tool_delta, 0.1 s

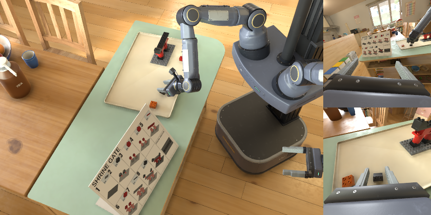R -96 1446 1092, -65 60 46, 58 0 82, 46. L 379 1235 560, -97 16 18, 23 33 92, 110. Base. Camera 2220, -6 83 55, 100 7 0

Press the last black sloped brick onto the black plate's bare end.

R482500514500500500500 L500500500500500500500 B500500500
